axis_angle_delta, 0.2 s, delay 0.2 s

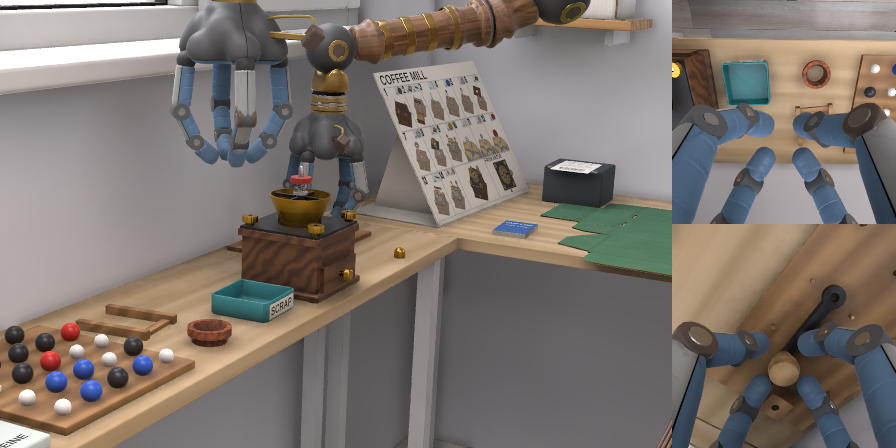R 621 -202 39, 0 0 -100, 98 -22 0, 44, tips 0 -32 179, 31 0 179, 0 32 179, -31 0 179. L 574 281 229, 0 0 -100, -62 79 0, 31, tips 0 25 178, 25 0 178, 0 -25 179, -25 0 179. Camera 7 1529 461, 32 -92 -23, -94 -33 4

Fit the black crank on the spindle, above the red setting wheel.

right position: 0.0 0.0 0.0; gripper: 2.8; thumb: 0.0 0.9 0.0; index: -1.0 0.0 -0.1; middle: 0.0 -0.8 0.0; ring: 1.0 0.0 -0.1
left position: 0.0 0.0 0.0; gripper: 3.1; index: 0.0 0.0 0.0; middle: 0.0 0.0 0.0; ring: 0.0 0.0 0.0
